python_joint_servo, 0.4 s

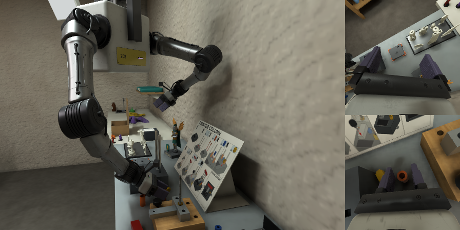R joints 33 29 -119 82 -58 -52 -54, 311 -110 36, 71 46 -53, 54 -84 0, 40. L joints 78 -14 144 141 -90 -59 65, 57 278 322, -65 -40 -64, -20 91 -37, 94. Torso joints 700. Camera 725 -807 505, -46 87 -18, 88 47 0
right.servo_j([0.570, 0.510, -2.085, 1.431, -1.007, -0.908, -0.940])
right.gripper.move(0.040)
left.servo_j([1.370, -0.248, 2.521, 2.455, -1.574, -1.037, 1.139])
left.gripper.move(0.094)
torso.move(0.700)

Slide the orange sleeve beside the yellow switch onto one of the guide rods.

right.servo_j([0.570, 0.511, -2.085, 1.432, -1.005, -0.908, -0.941])
right.gripper.move(0.000)
